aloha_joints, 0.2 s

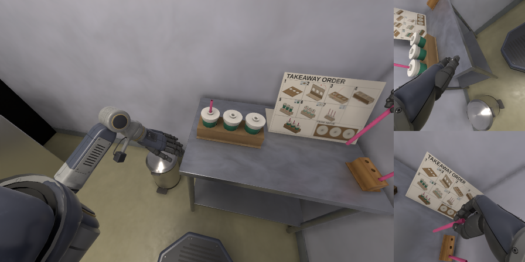R joints 67 97 -69 66 85 -75 4, 573 -472 347, 0 0 -100, 100 -9 0, 3, tips 15 36 124, 21 53 125, 4 53 126, -13 47 122, -27 49 109. L joints 76 46 -77 109 67 -90 -56, 405 250 102, 11 22 -97, -25 95 19, 29, tips 56 -104 74, 27 -143 97, 5 -153 101, -18 -145 97, -40 -123 85. Torso joints 594. Base. Camera 108 16 650, 63 14 -77, 21 -98 0
[1.329, 0.809, -1.352, 1.899, 1.162, -1.565, -0.980, 0.31, 0.056, -0.104, 0.074, 0.027, -0.143, 0.097, 0.005, -0.153, 0.101, -0.018, -0.145, 0.097, -0.040, -0.123, 0.085, 1.175, 1.687, -1.198, 1.151, 1.479, -1.312, 0.071, 0.03, 0.015, 0.036, 0.124, 0.021, 0.053, 0.125, 0.004, 0.053, 0.126, -0.013, 0.047, 0.122, -0.027, 0.049, 0.109, 0.594, 0.000, 0.000, 0.000]

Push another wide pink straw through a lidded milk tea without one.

[1.330, 0.807, -1.355, 1.898, 1.160, -1.563, -0.982, 0.31, 0.056, -0.104, 0.074, 0.027, -0.143, 0.098, 0.005, -0.153, 0.102, -0.017, -0.145, 0.097, -0.040, -0.123, 0.085, 1.118, 1.693, -1.211, 1.221, 1.483, -1.308, 0.125, 0.00, 0.016, 0.043, 0.122, 0.021, 0.049, 0.124, 0.004, 0.049, 0.124, -0.013, 0.047, 0.121, -0.027, 0.050, 0.109, 0.594, 0.000, 0.000, 0.000]
